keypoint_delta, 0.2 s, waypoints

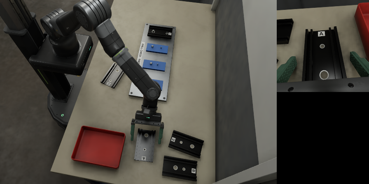R 35 911 287, -10 64 -76, -99 0 13, 110. Base. Camera 929, 0 87 50, 100 0 0

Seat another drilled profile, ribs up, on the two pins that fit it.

R500500500460500505539500495 B500500500
